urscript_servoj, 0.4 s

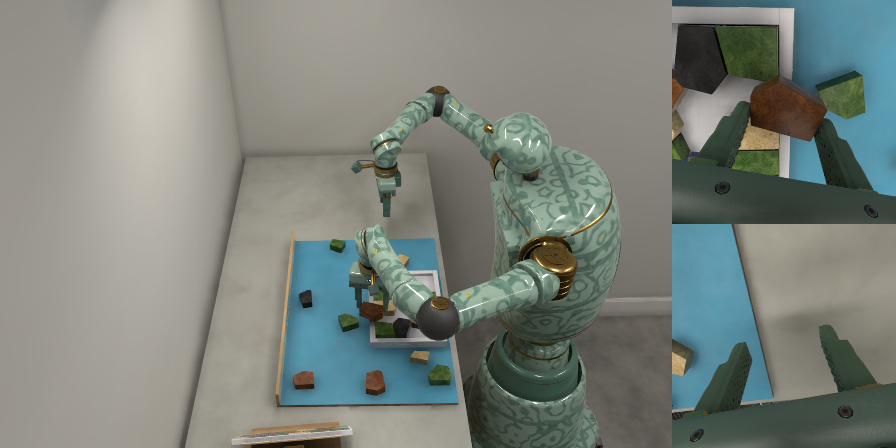R joints 118 57 -102 118 -115 105 22, 447 -252 105, 0 0 -100, 8 -100 0, 61. L joints 106 35 -93 104 127 -107 0, 495 140 81, 1 0 -100, 98 -22 1, 58. Torso joints 257. Base. Camera 518 1443 1379, 4 -78 -62, -100 -2 -4
servoj([2.0508, 0.9927, -1.7843, 2.0637, -2.0044, 1.8396, 0.3892]) # right
rq_move(113) # right
servoj([1.8451, 0.6166, -1.6238, 1.8161, 2.2188, -1.8704, 0.0050]) # left
rq_move(121) # left
set_torso([0.257])
set_base([0.000, 0.000, 0.0000])

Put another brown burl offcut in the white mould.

servoj([2.0513, 0.9920, -1.7843, 2.0643, -2.0051, 1.8401, 0.3902]) # right
servoj([1.9101, 0.6505, -1.7029, 1.9435, 2.2218, -1.7888, 0.4089]) # left
rq_move(130) # left
set_base([0.000, 0.000, -0.0001])
